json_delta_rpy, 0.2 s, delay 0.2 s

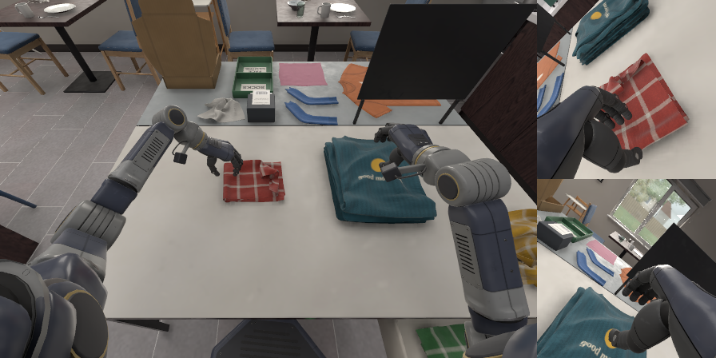R 539 -246 1022, 47 6 -88, 87 12 47, 52, tips 15 13 125, 21 81 125, 4 80 125, -13 81 122, -28 83 109. L 568 188 858, 0 -1 -100, -19 98 -1, 43, tips 14 -18 125, 21 -76 126, 4 -76 126, -13 -76 121, -28 -78 110. Base. Head 5 52. Camera 109 7 1431, 61 5 -79, 9 -100 0

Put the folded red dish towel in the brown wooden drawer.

{"left": {"position": {"x": 0.1, "y": -0.1, "z": -2.6}}}
